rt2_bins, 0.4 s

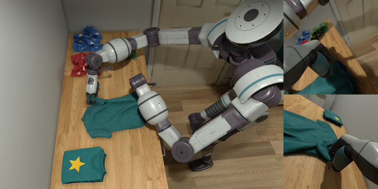R 856 -195 827, 0 0 -100, 43 90 0, 32, tips 21 31 153, 30 84 154, 6 84 155. L 577 -214 825, 0 0 -100, 0 100 0, 36, tips 22 -30 153, 30 -86 154, 6 -86 154. Base. Camera 801 720 2019, -17 -59 -79, -98 20 5

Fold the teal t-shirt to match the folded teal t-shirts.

0 128 128 126 128 128 128 185 128 128 128 128 128 128 128 128 128 128 128 124 128 128 128 176 128 128 128 128 128 128 128 128 128 128 128 128
